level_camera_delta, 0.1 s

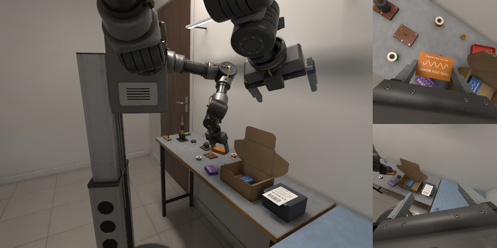R 240 48 484, 59 57 57, 79 -30 -53, 110. L 190 420 1022, 31 88 36, 75 1 -66, 82. Base. Camera 543, 0 26 97, 100 -1 0

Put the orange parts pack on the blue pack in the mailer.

R500500500 L522496448499514500490 B500500500
